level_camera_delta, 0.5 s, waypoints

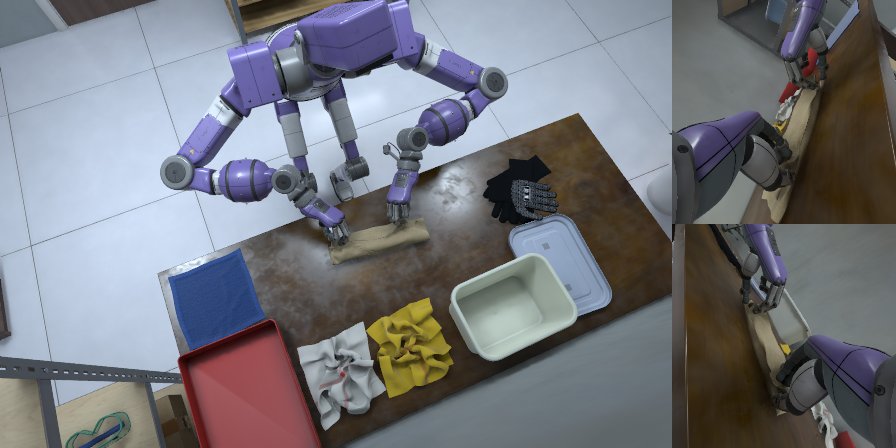R -2 1167 395, 18 83 -53, 86 -39 -32, 18, tips 15 30 124, 23 63 125, 7 63 125, -10 40 66. L 181 1166 459, 19 83 -53, 48 39 79, 18, tips 15 -30 125, 24 -63 125, 6 -63 125, -10 -40 66. Base. Camera 1200, 0 94 35, 100 0 0

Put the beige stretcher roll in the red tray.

R493497513508498504506t500498500i500504500m500502500r500499500 L497497514509502502505t500502500i500497501m500498500r500500500 B500500500
